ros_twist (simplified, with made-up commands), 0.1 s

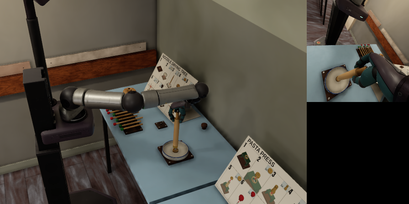R 578 -128 998, 0 0 -100, -72 69 0, 22, tips 14 26 124, 23 63 125, 7 63 125, -10 43 56, -22 42 51. Base. Camera 14 -1545 2115, 24 80 -55, 96 -30 0

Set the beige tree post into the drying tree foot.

twist: {linear: {x: -0.002, y: 0.002, z: -0.020}, angular: {x: -0.01, y: -0.04, z: 0.01}}
gripper: {position: 0.007}
thumb: {thumb_x: 0.000, thumb_y: 0.000, thumb_z: 0.000}
index: {index_x: 0.000, index_y: 0.000, index_z: 0.000}
middle: {middle_x: 0.000, middle_y: 0.000, middle_z: 0.000}
ring: {ring_x: 0.000, ring_y: 0.000, ring_z: 0.000}
little: {little_x: 0.000, little_y: 0.000, little_z: 0.000}
cmd_vel: {linear: {x: 0.000, y: 0.000}, angular: {z: 0.00}}
